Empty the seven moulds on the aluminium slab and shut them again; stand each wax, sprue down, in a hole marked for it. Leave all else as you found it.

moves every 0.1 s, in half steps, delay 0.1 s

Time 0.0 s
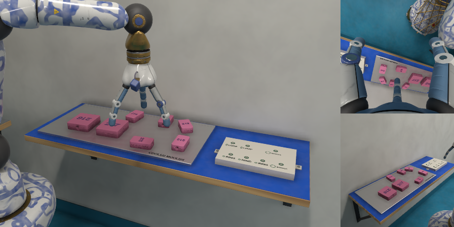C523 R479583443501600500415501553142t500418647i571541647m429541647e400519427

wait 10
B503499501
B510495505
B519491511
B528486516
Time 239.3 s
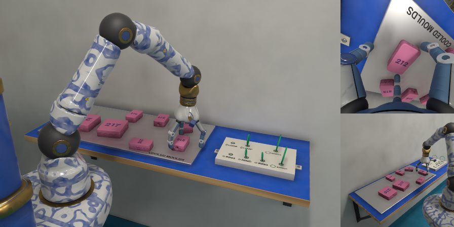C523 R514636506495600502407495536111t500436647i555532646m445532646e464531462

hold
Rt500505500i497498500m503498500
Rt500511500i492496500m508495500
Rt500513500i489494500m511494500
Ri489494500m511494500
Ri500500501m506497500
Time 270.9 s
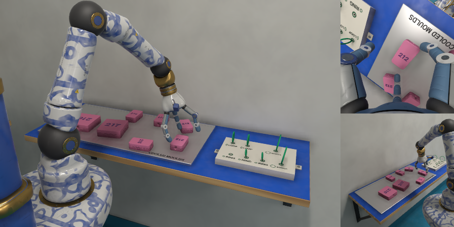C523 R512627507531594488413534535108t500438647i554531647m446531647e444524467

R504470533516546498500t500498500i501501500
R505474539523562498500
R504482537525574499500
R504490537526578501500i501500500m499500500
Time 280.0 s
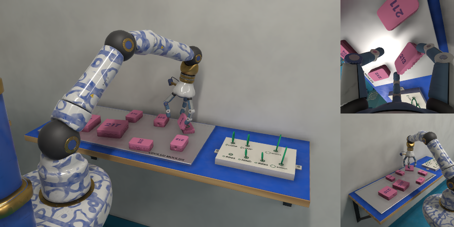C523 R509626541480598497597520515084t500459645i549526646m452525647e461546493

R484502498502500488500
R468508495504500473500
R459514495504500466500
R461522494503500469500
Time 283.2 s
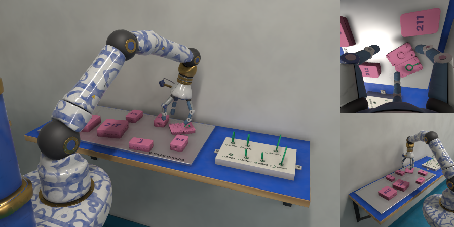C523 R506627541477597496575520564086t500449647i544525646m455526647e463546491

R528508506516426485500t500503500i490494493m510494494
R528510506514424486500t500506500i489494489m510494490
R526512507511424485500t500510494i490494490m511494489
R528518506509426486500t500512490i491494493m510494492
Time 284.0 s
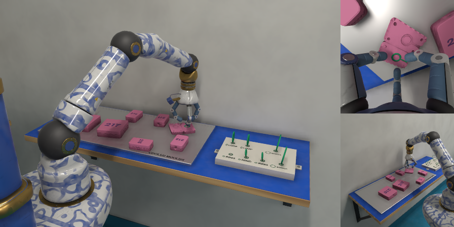C523 R519635544499600499486500599040t500470633i523513633m476513633e466546489

Rt500505500
Rt500495503i497498499m502499499
Rt500500499i491495495m509495495
Rt500498499i500500501m500500501
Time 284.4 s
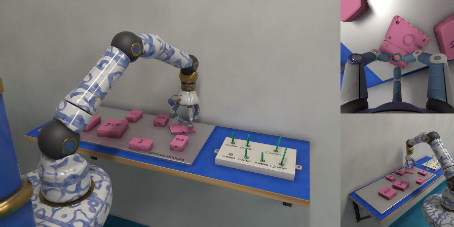C523 R519636544500600500484500599034t500472634i520511632m480512632e466547489

R500502500t500504498i501500501m500500501
R500508500t500504500i504503503m496502503
R499510498500498500500m498501501
R499510498
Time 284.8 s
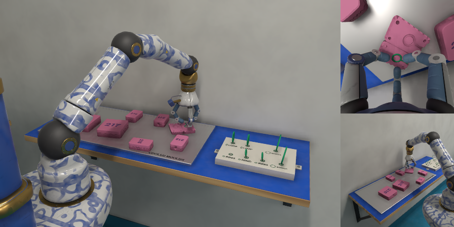C523 R519637544500600500484500599031t500475633i519511633m481511632e466547489

R502510499i501500500
R500512500
R500512500
R500510500
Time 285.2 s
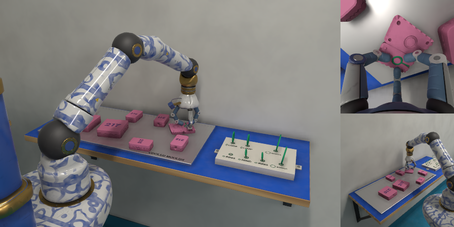C523 R519639544500600500483500599031t500476633i520512633m480512633e467548489

R500500500
hold
Rm499501500
hold
hold
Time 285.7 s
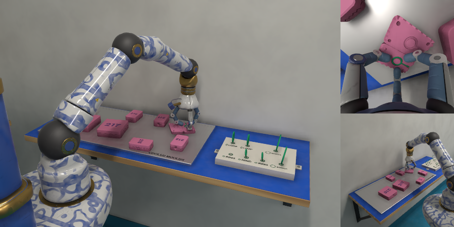C523 R519640544500600500483500599031t500476633i521512633m479512632e467548490

hold
Rt500501500
R500502500t500505500i496498500m505497500
R500504500m509495500
Rt500504500i496498500
R500504500t500503500i496498500m504497500
Rt500503500i496498500m500499500
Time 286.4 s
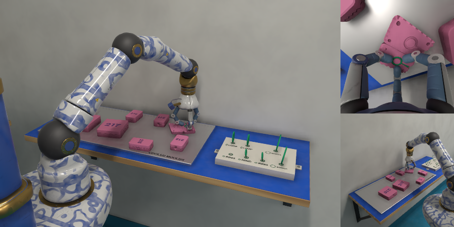C523 R519640544500600500483500599023t500480633i518510632m484509632e467548490

Rt500498500i496498500
Rt500500499i499499499m502498499
hold
R499502498t500502499i499500499m504498499
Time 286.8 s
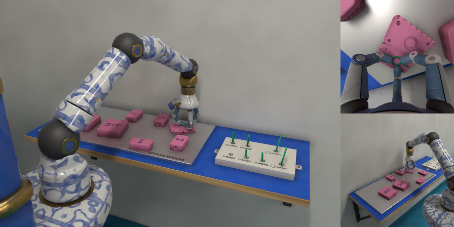C523 R519640544500600500483500599019t500481632i514508632m485509632e467548490

Rm503498499
hold
R500500500
hold
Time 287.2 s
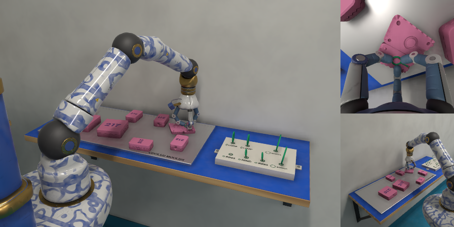C523 R519640544500600500483500599019t500481632i514508632m486509632e467548490

R500498500
R499494498
R500490500
R500486500
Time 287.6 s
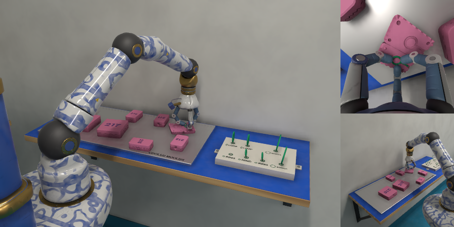C523 R519639544500600500483500599019t500481632i515508632m486509633e467548489

R500482500
R500474500
R500470500
R500480500
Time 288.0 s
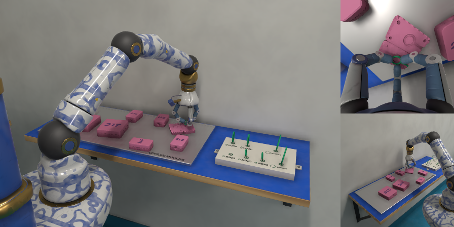C523 R519635544500600500483500599019t500481632i515508632m486509633e466546489

R500492500
hold
hold
R507478484499496496500
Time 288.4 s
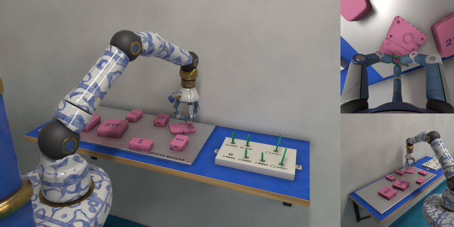C523 R519633544500600500483500599019t500481632i515508632m486509633e466546488

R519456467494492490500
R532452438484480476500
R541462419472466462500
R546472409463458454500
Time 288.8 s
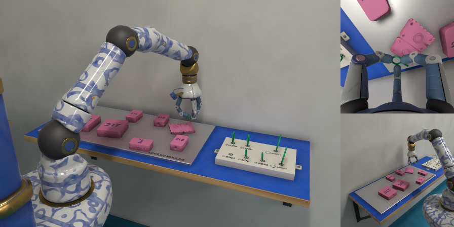C523 R523626536509599495476507597019t500481632i515508632m486509633e463541485

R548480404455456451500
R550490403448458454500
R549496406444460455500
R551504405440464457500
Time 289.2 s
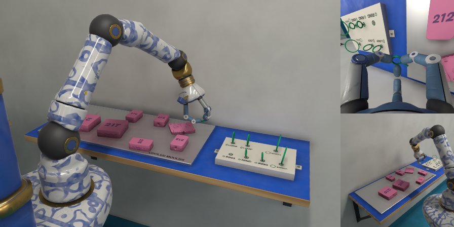C523 R535621515546585474458547578019t500481632i515509632m486508633e452533482

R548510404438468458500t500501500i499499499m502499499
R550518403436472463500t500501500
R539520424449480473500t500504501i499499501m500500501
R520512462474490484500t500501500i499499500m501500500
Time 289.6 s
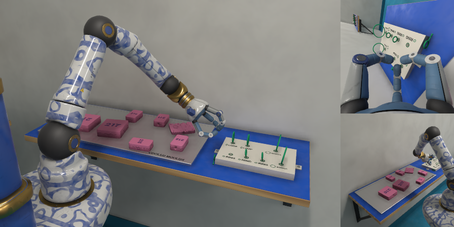C523 R546622494575551458463585537014t500483632i513508631m489507631e447536490

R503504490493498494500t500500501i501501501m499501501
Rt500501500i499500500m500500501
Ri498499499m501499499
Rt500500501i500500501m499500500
